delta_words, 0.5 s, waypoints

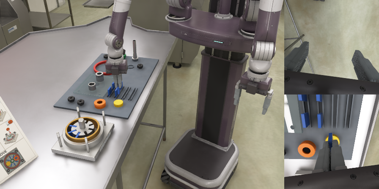R -137 713 1136, 0 100 1, 100 0 -8, 7. L 381 637 842, 0 100 0, 80 0 -59, 94. Base. Camera 1630, -2 56 83, 100 3 0

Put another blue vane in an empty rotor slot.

R left 54 up 73 near 109 ccw 33 close 7 L right 0 B500500500
